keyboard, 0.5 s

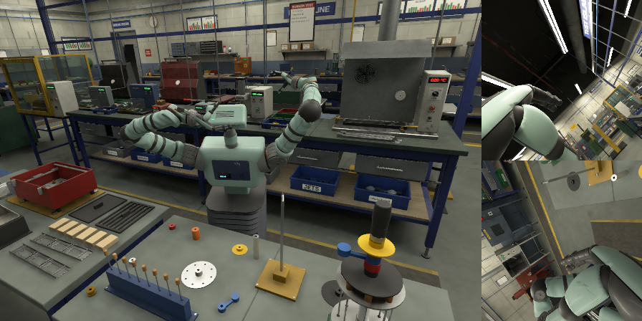R -71 239 1029, 88 -47 7, 47 86 -18, 81, tips 13 -10 103, 20 89 104, 5 90 105. L 175 198 1511, -71 50 49, 39 87 -31, 81, tips 13 10 103, 18 -89 104, 3 -90 105. Base. Camera 812, -2 39 92, 100 4 0

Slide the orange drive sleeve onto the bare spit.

R> a43 r9 s86 i82 e11 l42
